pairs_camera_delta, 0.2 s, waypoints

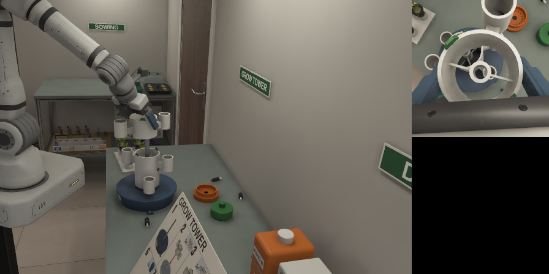R -204 -48 1171, 26 63 73, 84 23 -50, 89. Base. Camera 1509, 6 -93 -36

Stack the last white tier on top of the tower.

position x=-12 y=-22 z=+32 rotation rx=+0.1 ry=-4.8 rz=-1.3 grip=-11
